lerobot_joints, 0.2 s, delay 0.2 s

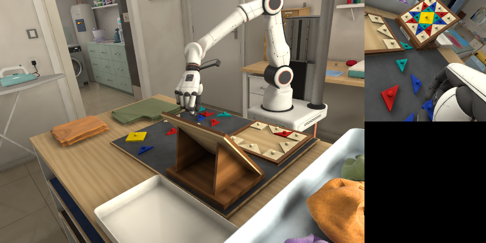R joints 25 4 116 29 56 -100, 558 -94 58, -1 1 -100, 84 54 0, 11, tips 25 43 155, 25 90 157, 9 62 105, -14 57 94, -31 55 85. Torso joints 372. Base. Camera 1251 775 510, -53 -75 -40, -79 61 -10
{"j1.pos": 25.1, "j2.pos": 4.2, "j3.pos": 116.1, "j4.pos": 29.4, "j5.pos": 55.6, "j6.pos": -99.6, "grip.pos": 8, "thumb_x.pos": 24.6, "thumb_y.pos": 43.3, "thumb_z.pos": 154.5, "index_x.pos": 24.7, "index_y.pos": 90.3, "index_z.pos": 156.7, "middle_x.pos": 8.9, "middle_y.pos": 61.7, "middle_z.pos": 105.0, "ring_x.pos": -14.4, "ring_y.pos": 57.2, "ring_z.pos": 93.8, "little_x.pos": -30.7, "little_y.pos": 55.3, "little_z.pos": 84.5, "t1.pos": 371.6, "forward.pos": 0.0, "left.pos": 0.0, "turn_left.pos": 0.0}

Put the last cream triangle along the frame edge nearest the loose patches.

{"j1.pos": 32.2, "j2.pos": 19.8, "j3.pos": 96.5, "j4.pos": 21.1, "j5.pos": 73.5, "j6.pos": -118.2, "grip.pos": 8, "thumb_x.pos": 24.7, "thumb_y.pos": 43.5, "thumb_z.pos": 154.6, "index_x.pos": 24.8, "index_y.pos": 89.2, "index_z.pos": 156.5, "middle_x.pos": 8.8, "middle_y.pos": 61.9, "middle_z.pos": 105.3, "ring_x.pos": -14.5, "ring_y.pos": 57.3, "ring_z.pos": 93.5, "little_x.pos": -30.3, "little_y.pos": 55.4, "little_z.pos": 84.5, "t1.pos": 371.5, "forward.pos": 0.0, "left.pos": -0.1, "turn_left.pos": 0.0}
